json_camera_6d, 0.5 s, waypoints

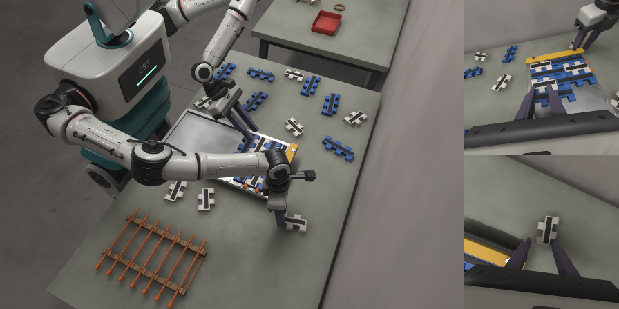R 154 181 1039, 17 62 77, -18 79 -59, 56. L 66 -75 1136, 61 69 40, -47 72 -51, 29. Base. Camera 1827, 0 -59 -80
{"right": {"position": [0.154, 0.181, 1.039], "rotation": [0.968, 0.040, -0.248, -0.183, 0.787, -0.589], "gripper": 0.056}, "left": {"position": [0.066, -0.075, 1.136], "rotation": [0.635, -0.128, -0.762, -0.471, 0.717, -0.514], "gripper": 0.029}, "base": [0.000, 0.000, 0.000]}

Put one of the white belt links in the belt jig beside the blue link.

{"right": {"position": [0.157, 0.191, 1.051], "rotation": [0.968, 0.040, -0.248, -0.184, 0.787, -0.589], "gripper": 0.016}, "left": {"position": [0.171, -0.114, 1.174], "rotation": [0.628, -0.018, -0.778, -0.570, 0.671, -0.475], "gripper": 0.029}, "base": [0.000, 0.000, 0.000]}
